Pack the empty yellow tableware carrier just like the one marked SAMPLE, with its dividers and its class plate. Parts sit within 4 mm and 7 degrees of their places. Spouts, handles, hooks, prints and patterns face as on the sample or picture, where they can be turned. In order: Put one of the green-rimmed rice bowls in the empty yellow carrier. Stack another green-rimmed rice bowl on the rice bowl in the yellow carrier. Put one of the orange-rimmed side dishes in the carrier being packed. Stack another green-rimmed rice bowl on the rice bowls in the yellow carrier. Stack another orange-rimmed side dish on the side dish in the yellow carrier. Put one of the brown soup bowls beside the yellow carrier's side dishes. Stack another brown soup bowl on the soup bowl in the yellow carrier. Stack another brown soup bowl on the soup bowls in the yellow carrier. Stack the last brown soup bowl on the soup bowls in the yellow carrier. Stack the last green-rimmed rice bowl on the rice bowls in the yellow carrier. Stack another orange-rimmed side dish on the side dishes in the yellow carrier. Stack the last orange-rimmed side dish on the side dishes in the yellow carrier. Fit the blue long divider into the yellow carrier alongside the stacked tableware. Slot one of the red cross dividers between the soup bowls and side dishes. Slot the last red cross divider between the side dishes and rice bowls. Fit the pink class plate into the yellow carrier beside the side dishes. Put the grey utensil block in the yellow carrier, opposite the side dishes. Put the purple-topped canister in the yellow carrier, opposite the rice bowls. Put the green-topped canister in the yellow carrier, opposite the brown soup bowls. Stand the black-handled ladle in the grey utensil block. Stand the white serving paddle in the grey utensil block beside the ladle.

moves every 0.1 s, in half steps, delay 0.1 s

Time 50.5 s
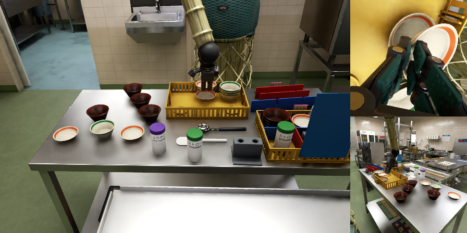C534 R531651535503589545505455589007e493499564

R496542501499500496500
R498544501
R499534498
R502526501
R502518501500500500512
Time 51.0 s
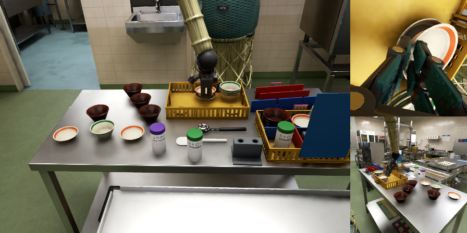C534 R530660535505589544505455589007e492506561

R500510500
hold
hold
hold
hold
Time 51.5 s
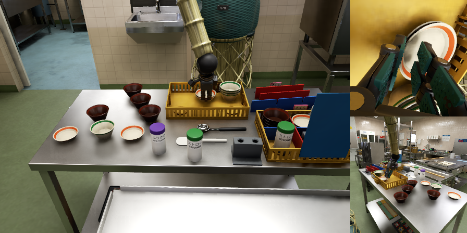C534 R530663535505589544505455589019e492508560

hold
R500474487
R496448472500500500503
R472440460
R446446451498500501505
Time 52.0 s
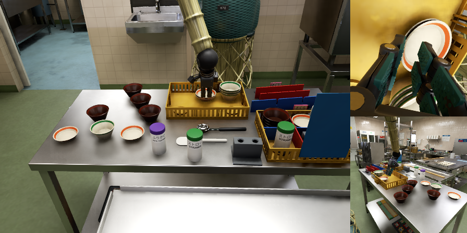C534 R529656531505590544505456589023e491505561

R426460447
R417470445
R418478447
R415482446499500502500
R413490447
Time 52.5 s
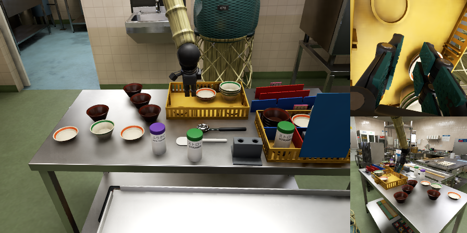C534 R506646514504590543505456590026e478503565

R413498447499500502503
R413502447
R413502445498498501500
R415502446496498501500
R415500446
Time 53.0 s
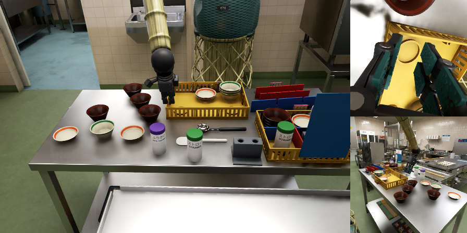C534 R483646500504590543505457590029e471511564

R415502446
R419508451499500502500
R439520470
R466528489
R487520498
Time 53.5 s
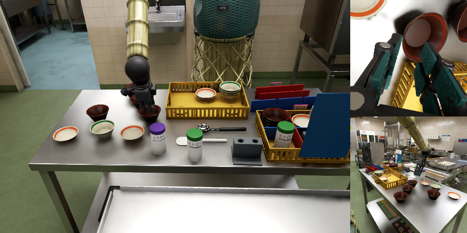C534 R462649489503591542505458591029e465526562

R498506501
R502498501498500501500
R502498501498500501500
hold
R501504502
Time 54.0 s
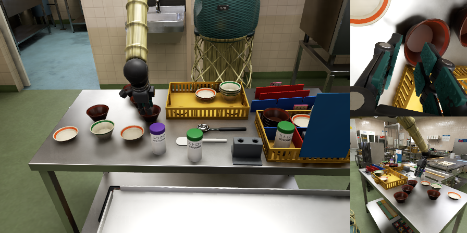C534 R462650489503591541506459591029e465526562

R502522508
R503540516
R502546520
R501542518
R502532514
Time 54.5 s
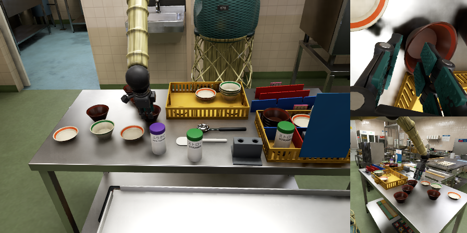C534 R462659492503591541506459591029e464529562

R501522510
R502512506
hold
hold
R501498502500500500471
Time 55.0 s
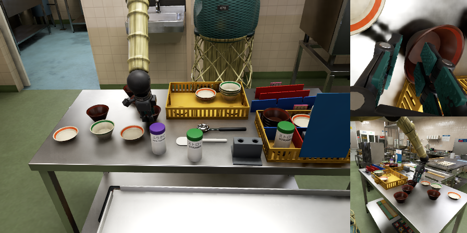C534 R462663494503591541506459591029e464531561

hold
hold
hold
hold
hold
R502474499
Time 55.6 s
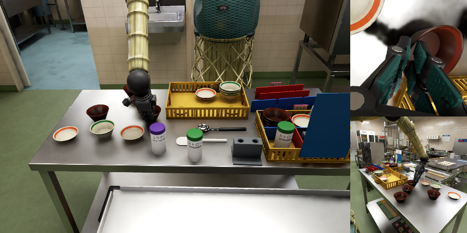C534 R462663494503591541506459591008e463531562

R502446501
R510422512
R522412525
R537418539
R547438553
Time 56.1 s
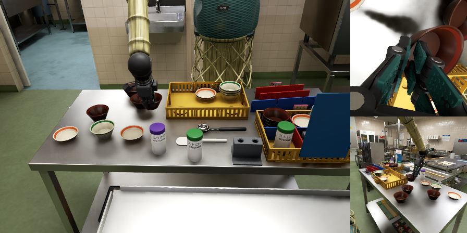C534 R466646497503592540506460591008e463517565

R557464565
R565486570
R568496574
R568498574
R568500574
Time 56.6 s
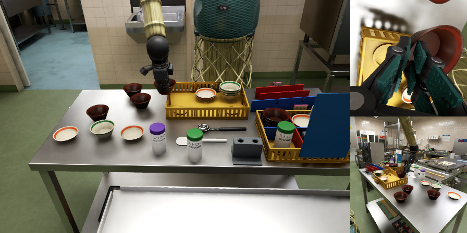C534 R482639516502591540506460591008e467498572

R568502574
R565512570
R559526564
R538538543
R516540520
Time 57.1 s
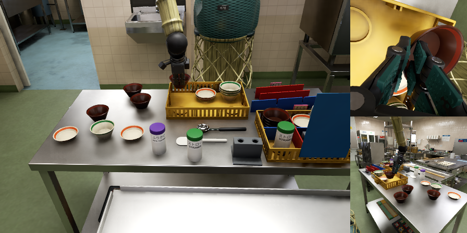C534 R499643535502591541505459591008e473490574

R504526505
hold
R502498499
hold
R502504499
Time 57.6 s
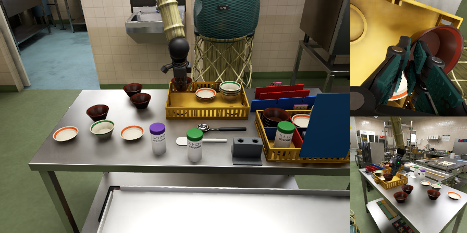C534 R500648537503591541505459591008e474493572

R500526500
R498546501499500498500
R498552501
R500544500
R502532499
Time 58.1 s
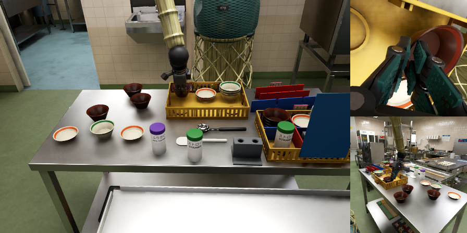C534 R500657536504591541505459591008e474499569

R501522502500500500512
R500510500
R500502500
hold
hold
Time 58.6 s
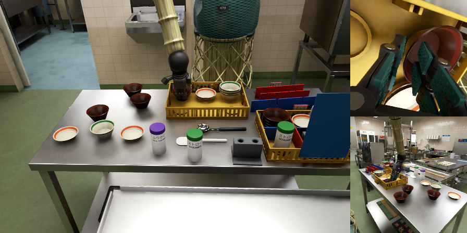C534 R500661537504591541505459591020e474503567

hold
R499474488
R495446476500500500503
R472438471
R445446470500500500507
R421460467
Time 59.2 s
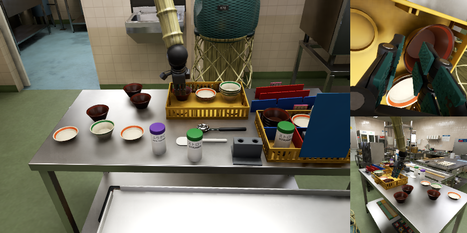C534 R496651531504591541505459591026e470497571

R411474468
R408486471
R408494471501500502500
R408500471
R408502471
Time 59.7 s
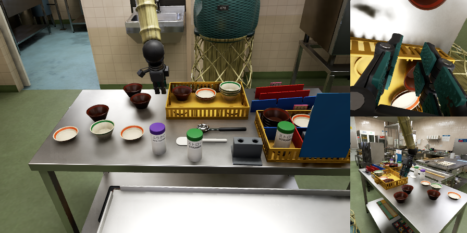C534 R471645522504591541505459591028e458501575

R408502471
R413506476
R440518489
R467528501
R487520504
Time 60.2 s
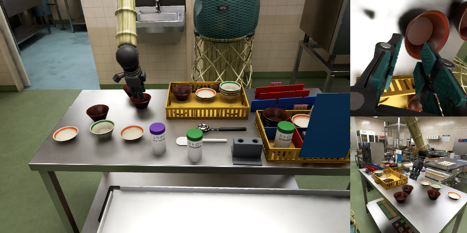C534 R450649517504591541505459591028e450509576

hold
hold
hold
R503522512
R504542520
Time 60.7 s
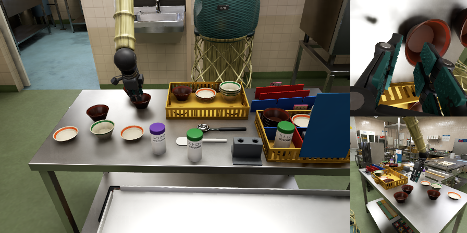C534 R449650517503591541505459591028e450509576

R502548522
R501540518
R503530516
R503522512
R502512508
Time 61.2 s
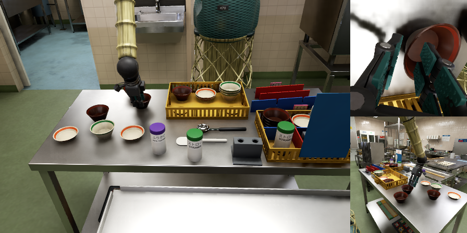C534 R449662522503591541505459591028e449515574

hold
hold
R500500500501500502472
hold
hold
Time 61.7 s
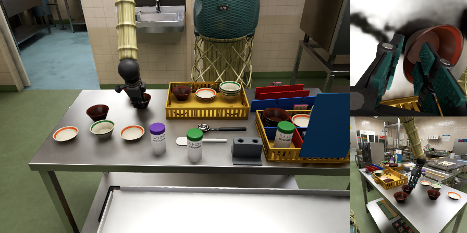C534 R449663523503591541506459591016e449515573

R502498499
hold
hold
hold
R500474500
R504448501e495462518
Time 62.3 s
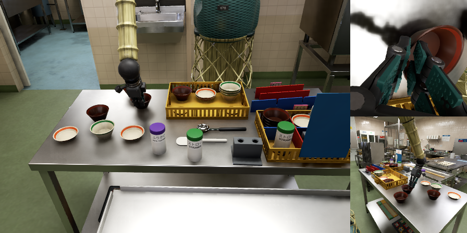C534 R449662523503591541506459591008e450515573

R527426507
R552418514498500501500
R570420517
R579432520500500500500
R588454524499500498500
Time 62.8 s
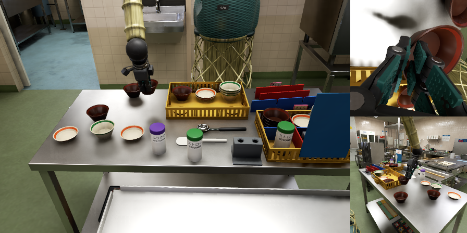C534 R461643526502592539506461592008e453498579

R595476526498500499500
R600494527498500501500
R604504526498500501500
R602514526498500499500
R593524525498500499500
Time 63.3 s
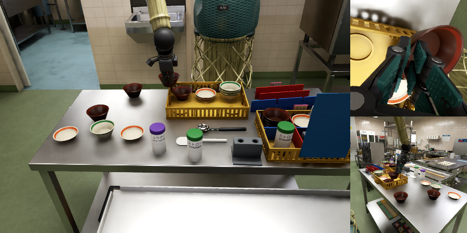C534 R488639533501593537506463593008e466487579

R566536518498500499500
R536540510
R516524504
hold
R501498502
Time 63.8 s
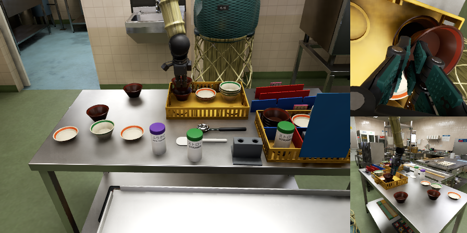C534 R500647537502593536505464593008e475489574

hold
R500504500
R498522501
R496538501499500498500
R498538501
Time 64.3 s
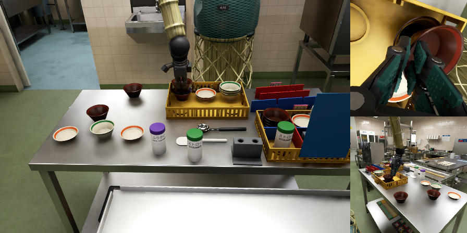C534 R500650537502593536505464593008e475491573

R499532498
R500524500
R501516502500500500512
R501510502
hold
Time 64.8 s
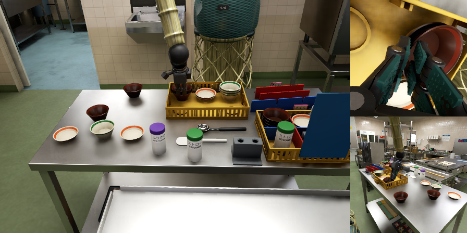C534 R500657537503593535505465593015e474497570

hold
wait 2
R499472490
R494448481500500500503
R467448489
R435464500502500499503
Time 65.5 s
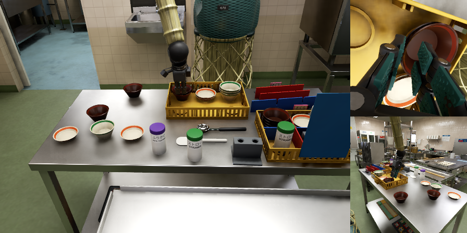C534 R499652535503594535505465593023e473494572

R413482509
R404494514502500501500
R405498516504500501500
R407496517
R405496518502500501500
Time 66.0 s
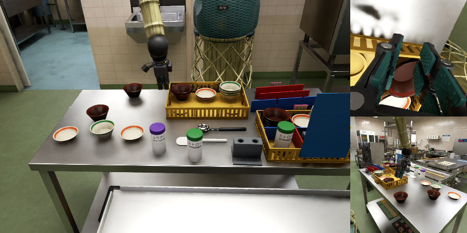C534 R474647537503593538505462592026e456492581

R403498518502500501500
R405500518502500501500
R406498515502500501500
R407500517
R414506519502500501500
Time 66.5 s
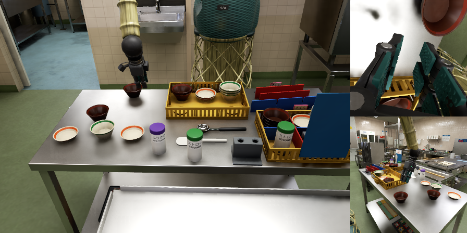C534 R450646542503592539505461592026e445494587

R439518520502500501500
R468524518
R487516512
hold
R502498499
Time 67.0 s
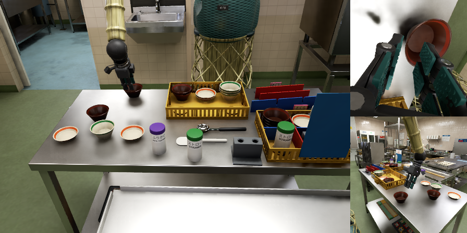C534 R435650546503591541506459591026e438498590

hold
R502504499
R503522510
R503540518
R502546520
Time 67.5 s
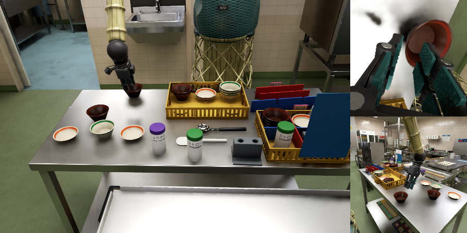C534 R435654548503591540505459591026e438500589

R501540518
R503530516
R503522512
R502512506
hold
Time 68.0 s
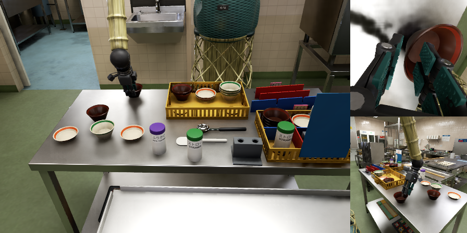C534 R436663551503591540506459591026e437505587

hold
R500498500500500500474
hold
hold
hold
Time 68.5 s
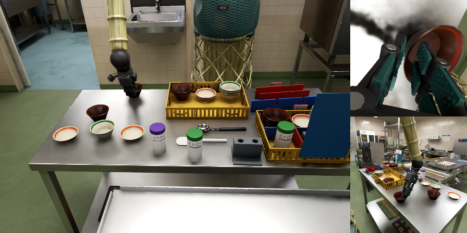C534 R435663552503591540506459591008e437505587

hold
hold
R502474499
R506448500
R530432495
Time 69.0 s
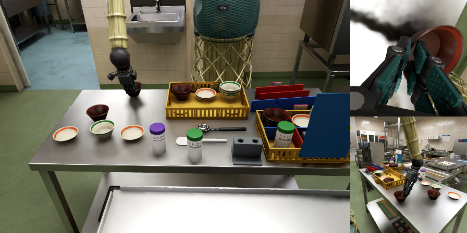C534 R435659551503592540505460591008e437503588

R557428487500500500500
R576430482498500501500
R585440479e539452505
R592456479
R596470478499500498500
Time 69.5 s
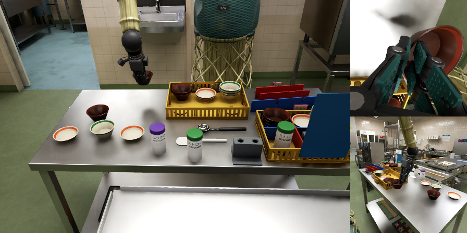C534 R454642547502592539506461592008e446488591

R598486477498500499500
R601494476
R603498476498500501500
R601500476496500499500
R601504476
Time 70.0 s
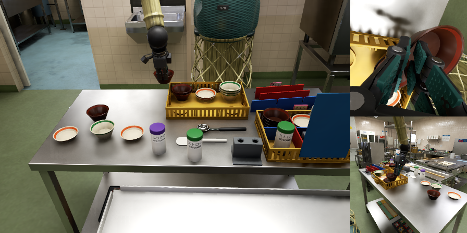C534 R484639541502593536505463593008e464484582

R596508478
R568520484498500501500
R541528490
R517520495
R502508499
